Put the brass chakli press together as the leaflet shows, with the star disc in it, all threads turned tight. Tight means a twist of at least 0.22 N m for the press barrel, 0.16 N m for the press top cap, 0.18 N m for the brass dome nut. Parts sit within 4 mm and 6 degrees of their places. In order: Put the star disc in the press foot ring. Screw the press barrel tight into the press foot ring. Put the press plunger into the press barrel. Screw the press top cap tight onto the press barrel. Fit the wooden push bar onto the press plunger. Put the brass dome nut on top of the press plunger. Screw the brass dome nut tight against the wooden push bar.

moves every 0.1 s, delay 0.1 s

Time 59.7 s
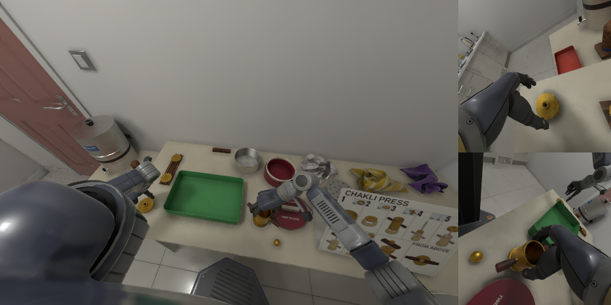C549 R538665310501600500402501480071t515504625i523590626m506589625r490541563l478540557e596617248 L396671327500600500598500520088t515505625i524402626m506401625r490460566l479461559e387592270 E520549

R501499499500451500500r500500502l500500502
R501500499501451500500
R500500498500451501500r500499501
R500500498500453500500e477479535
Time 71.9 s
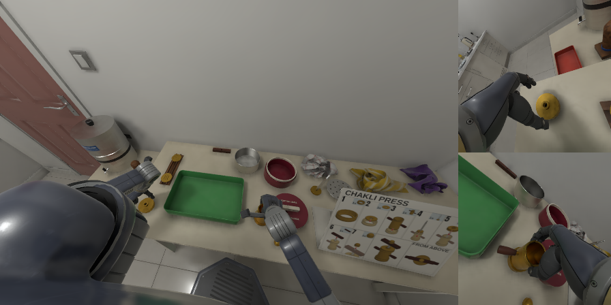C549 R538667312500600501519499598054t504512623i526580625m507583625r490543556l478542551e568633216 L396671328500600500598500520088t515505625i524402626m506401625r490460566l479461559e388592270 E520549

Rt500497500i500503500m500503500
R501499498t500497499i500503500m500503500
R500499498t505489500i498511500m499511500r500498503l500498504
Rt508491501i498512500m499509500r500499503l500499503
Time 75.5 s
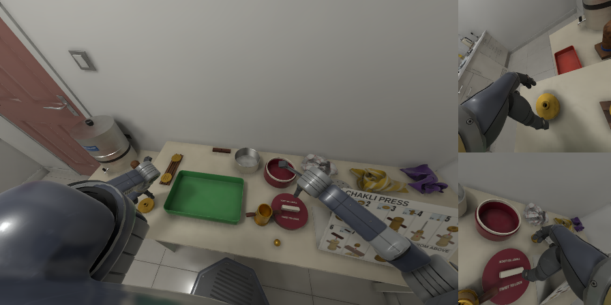C549 R578645329500600500571501571075t515502624i524592625m507592625r490540566l478540559e609604249 L396671327500600500598500520088t515505625i524402626m506401625r490460566l479461559e387592270 E520549

R543491518500517499500e501491511
R544491518500517499500e500490513
R544492518501518499500e500489514
R543492518501518500500
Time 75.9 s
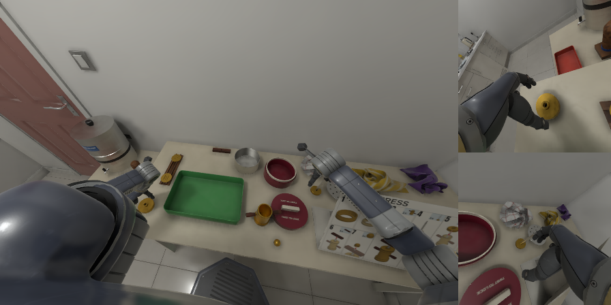C549 R597641337500600499587501549075t515502624i524592625m507592625r490540566l478540559e610600254 L396671327500600500598500520088t515505625i524402626m506401625r490460566l479461559e387592270 E520549

R541491518501517500500
R536492515500515499500
R529494511500512499500
R516497505
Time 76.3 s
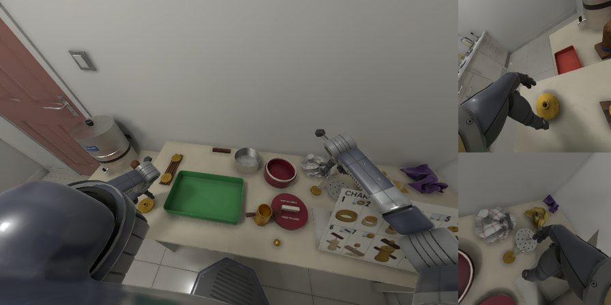C549 R614638345500600499596501527075t515502624i524592625m507592625r490540566l478540559e608595261 L396671327500600500598500520088t515505625i524402626m506401625r490460566l479461559e387592269 E520549

R505498501501502500500
hold
hold
R501510500t500506500i500495500m500496500
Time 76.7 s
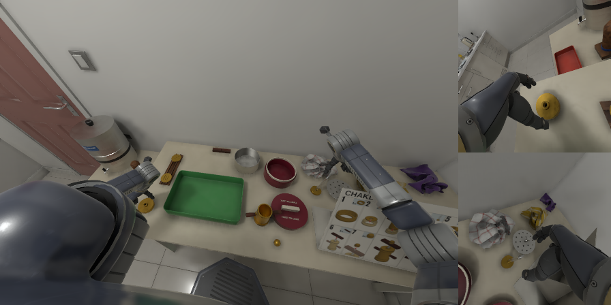C549 R616638346500600500597500523075t515502624i524592625m507592625r490540566l478540559e608593263 L396671327500600500598500520088t515505625i524402626m506401625r490460566l479461559e387592269 E520549

R502521502t500514500i500487500m500488500
R502525502t500514500i500487500m500488500e496505502
R501523501t500512500i500488500m500488500
R501523499t501502500i500498500m500498500
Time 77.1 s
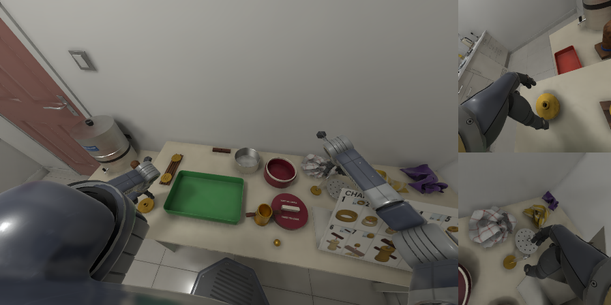C549 R617646347500600500597500523050t515515624i524579625m507581625r490540566l478540559e607595263 L396671327500600500598500520088t515505625i524402626m506401625r490460566l479461559e387592269 E520549

R500523499t501515498i499493499m499493498r500501498l501500499
R500521499t500502500i500496500m500495500r500501500l501499500
R500519498t500502500
R500511499t500504500i500497500m500498500r500499500
